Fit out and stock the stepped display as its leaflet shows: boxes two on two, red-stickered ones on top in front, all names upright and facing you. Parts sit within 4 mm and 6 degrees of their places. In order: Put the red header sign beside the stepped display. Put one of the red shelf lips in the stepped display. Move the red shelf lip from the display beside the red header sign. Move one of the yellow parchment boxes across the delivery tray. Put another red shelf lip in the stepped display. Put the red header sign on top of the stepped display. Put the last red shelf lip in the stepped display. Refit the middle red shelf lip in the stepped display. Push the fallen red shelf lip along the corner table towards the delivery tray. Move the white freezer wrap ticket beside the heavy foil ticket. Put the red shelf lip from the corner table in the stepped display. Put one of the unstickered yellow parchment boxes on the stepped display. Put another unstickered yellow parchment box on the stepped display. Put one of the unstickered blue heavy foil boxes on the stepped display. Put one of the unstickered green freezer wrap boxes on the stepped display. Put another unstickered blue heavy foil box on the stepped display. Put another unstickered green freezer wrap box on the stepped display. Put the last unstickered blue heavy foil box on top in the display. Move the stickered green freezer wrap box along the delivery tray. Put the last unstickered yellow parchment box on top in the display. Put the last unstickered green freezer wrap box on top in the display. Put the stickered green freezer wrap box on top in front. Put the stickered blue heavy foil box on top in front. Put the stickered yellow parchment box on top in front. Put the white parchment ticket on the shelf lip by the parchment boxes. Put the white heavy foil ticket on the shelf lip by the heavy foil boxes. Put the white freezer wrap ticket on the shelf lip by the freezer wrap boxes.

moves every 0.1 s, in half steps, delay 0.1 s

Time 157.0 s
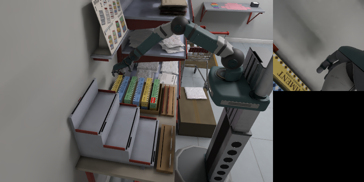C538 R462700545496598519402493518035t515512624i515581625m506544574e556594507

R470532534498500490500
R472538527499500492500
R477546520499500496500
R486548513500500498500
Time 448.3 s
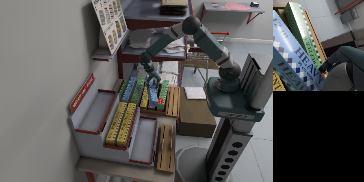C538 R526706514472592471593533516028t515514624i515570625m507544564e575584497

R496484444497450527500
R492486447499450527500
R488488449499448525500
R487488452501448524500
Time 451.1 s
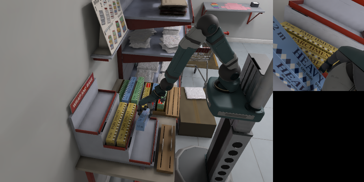C538 R509707446495596471402500519028t514514624i515570626m507545562e579579466

hold
hold
R495518497498500500500
R490538492
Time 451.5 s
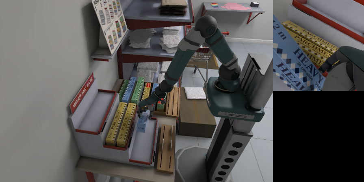C538 R509707445494595471402500519028t514514624i515570626m507545562e578580466

R490548492
R493548493
R495548485496500501500
R495550474494500501500
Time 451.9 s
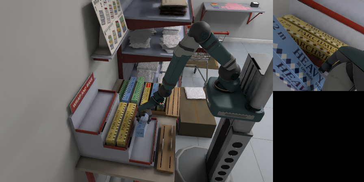C538 R507717443495595470402500518028t514514624i515570626m507545562e570587463

R494558469494500499500
R494562471494500499500
R496560478
R493550485
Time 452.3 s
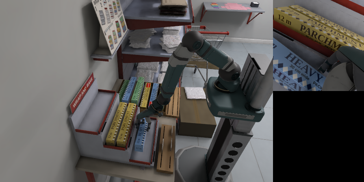C538 R506729438494594467402501519028t514513624i515569626m507545562e562598459

R496530489498500498500
R497508494
hold
R497498496
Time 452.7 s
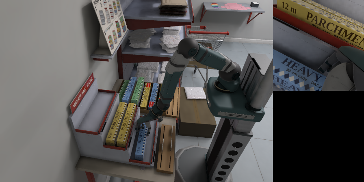C538 R506735436495594466402501519029t514513624i515569626m507545562e560601458

Rt501512499i501490498
R499498496t500504500i500497499
R501498494t500499500i500501500
Rt500497500i500503500
R501498496498500502500t500496500i500505500
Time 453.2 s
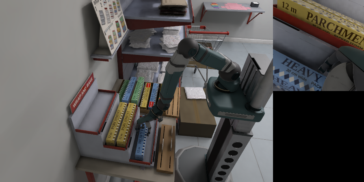C538 R506735436495594466402501519032t514511624i514571626m507545562e560601458

R502492500498500511500t501496500i501512500m500499505
R504488501496498521500t501499500i501512499m500498507
R507486505495498536500t501504500i501511499m500498507
R507486507494496544500t501506500i501508499m500500506
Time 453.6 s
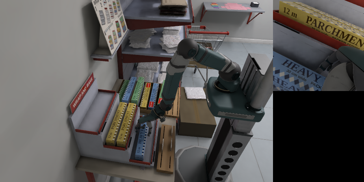C538 R507733436481591463402487518038t514509624i516581625m506542569e559603458

R512490508495496548500m500501505
R514492508495496550500i499501500
R516492507497496549500t500502500i499497500
R513494506500496543500i499495501
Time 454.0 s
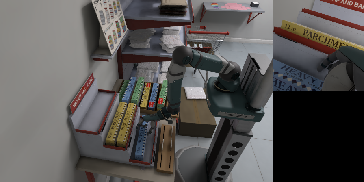C538 R508730438453579460412456516036t516513624i515584625m506543574e553615457

R503496506501498526500
R491498504
Ri500499500
R494500501
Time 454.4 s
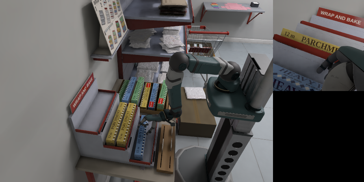C538 R507730438445573460417446515033t515513624i515580626m506543574e552620456

R499500496
R502500491496498501500t500502500
R500500478494496501500
R494500471492496501500t500501500
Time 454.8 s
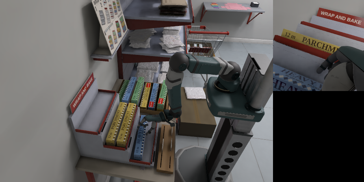C538 R507730436445572458417446515032t515515624i515580626m506543574e552621455

R490500478t500499500
R486500492
R488500500502500500500
hold
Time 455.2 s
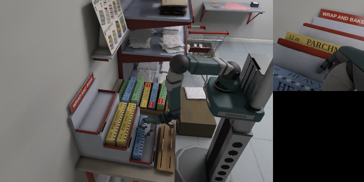C538 R505730433445571456417446515033t515514624i515580626m506543574e552621454

hold
R498500500
hold
hold
hold
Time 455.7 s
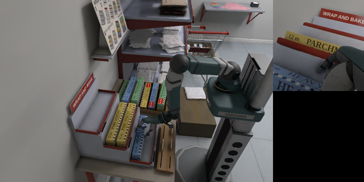C538 R505730433445572456417446515033t515513624i515580626m506543574e552621454

R509476502t499499500i500501500
R516452507
R519430527506502499500t500499500
R517422550514506497500
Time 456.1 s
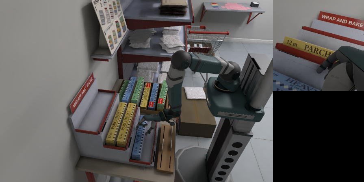C538 R507721436445572458417446515034t515513624i515580626m506543574e555612456

R511422571519510494500
R504432587525512491500
R496442596528512489500
R489452602528514487500
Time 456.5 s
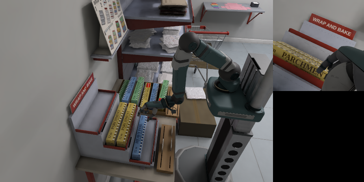C538 R508707453447581475415448512034t515513624i515580626m506543574e565592467

R483462605528514485500
R480470608527514481500
R478476612525512479500
R477482614522512478500
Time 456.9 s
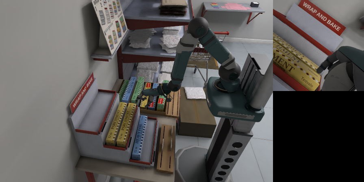C538 R505701475456590495410457511034t515513624i515580626m506543574e575581478

R477490616520512478500
R477494616520510476500
R479498618518510476500
R484502619516508475500
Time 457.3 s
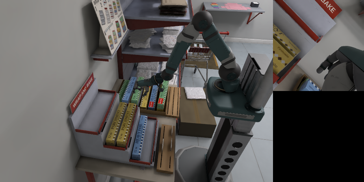C538 R501700499472595510405471513034t515513624i515580626m506543574e580578486

R490506618512508475500
R494510619510508476500
R496514621510506476500
R500520618508506478500
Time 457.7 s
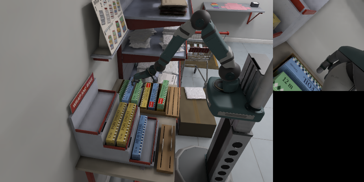C538 R499702523490598519402487517034t515513624i515580626m506543574e579581495

R506534609506506478500
R510546594505504481500
R508550564504502487500
R505546536
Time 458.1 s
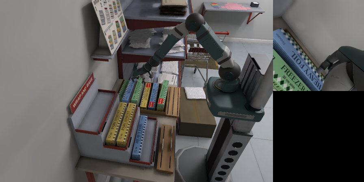C538 R501711541504598521402500519034t515513624i515580626m506543574e575588504

R503528514
hold
hold
R500500502
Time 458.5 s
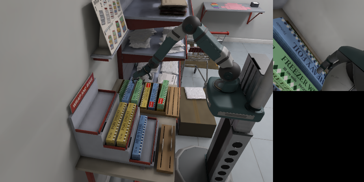C538 R501714543504597522402500519034t515513624i515580626m506543574e573590506

R500504502
R498516500
R498528500
R498540500
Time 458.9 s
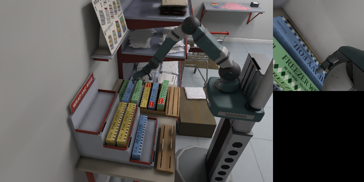C538 R501717543504597522402500519034t515513624i515580626m506543574e572592507

R500542502
R500538500
R500526500
R504514499
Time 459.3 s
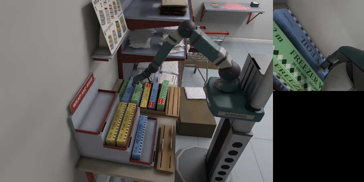C538 R501725543504597522402500519034t515513624i515580626m506543574e568598508

R508506499
R506510499
R500516500
R498514500
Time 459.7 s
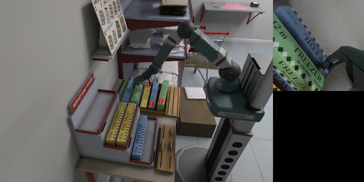C538 R502727543504597522402500519034t515513624i515581626m506543574e567599509

R500506500
hold
hold
Rt500505500
hold
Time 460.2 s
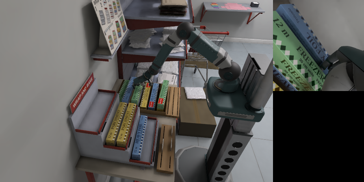C538 R502728543504597522402500519034t515513624i515581626m506543574e567600509

Rt500505500
Rt500504500
Rt500504500
Rt500504500
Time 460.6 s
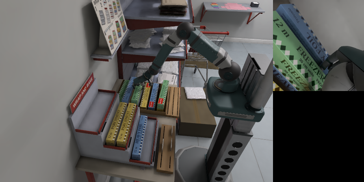C538 R502728543504597522402500519028t515519624i515581626m506543574e567600509

Rt500504500
Rt500499500i500499500
Rt500504499i501494499m500500499
Rt500509498i501489499m500500497
R500496500t501513497i501487498
R500476500m500500497
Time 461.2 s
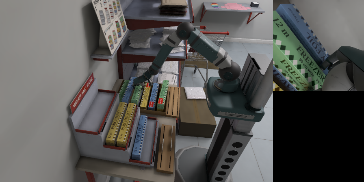C538 R502728543504597522402500519024t515522624i515579625m506543571e567599509

R499450496t501513497i501487498m500500497
R500424480498500500500m500500497
R503410461494500499500m500500497
R501406441492500500500m500500497
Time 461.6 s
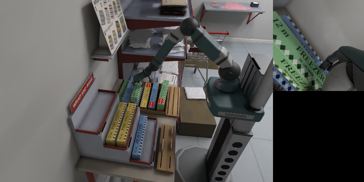C538 R502714539504598520402500519024t516522624i515578625m507544568e573589504

R498414425490498500500
R492422416490496502500m500500497
R483428412490496502500
R471432412491494504500
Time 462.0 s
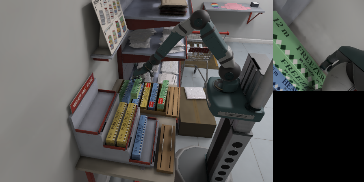C538 R500698523502599514401500517024t516522624i515578625m507544564e582578494

R461436412493492503500m500501498
R449440412493492505500
R441444413493492505500
R435448415493492505500
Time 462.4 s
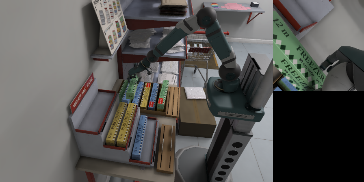C538 R491685505498600509401497511024t516522624i515578625m507545562e585575486

R433450417493492505500
R432452417491494506500
R430452418491496506500
R428454420491498504500
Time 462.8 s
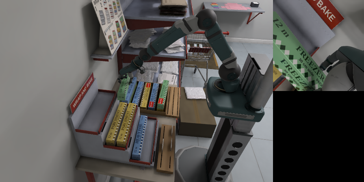C538 R476675489495600503400494507024t516522624i515578625m507545562e582576481

R426454422488498502500
R425456425488502502500
R423454425486504501500
R421454427486506499500
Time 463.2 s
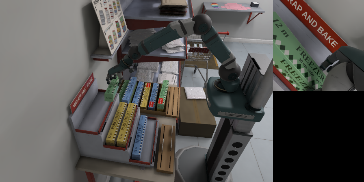C538 R461666473494600495400495508024t516522624i515578625m507545562e574582476

R420456432484508499500
R420462434484510499500
R423472437483510497500
R440494450487508498500
